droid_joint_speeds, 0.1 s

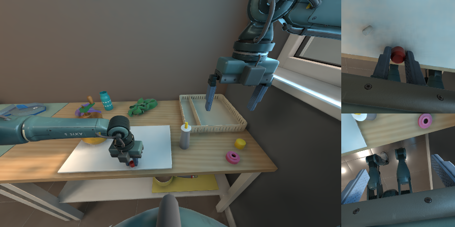R joints 130 43 -100 108 -58 98 -116, 381 -169 318, 0 0 -100, 0 -100 0, 110. L joints 89 45 -106 118 -99 76 -108, 381 161 30, 0 1 -100, -4 -100 -1, 25. Torso joints 349. Base. Camera 116 -1 491, 80 -1 -60, -1 -100 0

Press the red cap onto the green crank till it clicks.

[0.00, 0.00, 0.00, 0.00, 0.00, 0.00, 0.00, 0.00, 0.00, 0.00, 0.00, 0.00, 0.00, 0.00, 0.00, 1.00, 0.000, 0.000, 0.000, 0.00]
